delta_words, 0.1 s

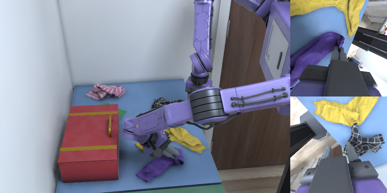R 200 771 1040, 0 100 1, -92 0 39, 48. L 94 850 845, 69 71 13, 70 -70 13, 7. Base. Camera 890, -1 57 82, 100 2 0

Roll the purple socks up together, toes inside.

R right 0 tipaway 0 L right 0 tipaway 0 close 1 B500500500
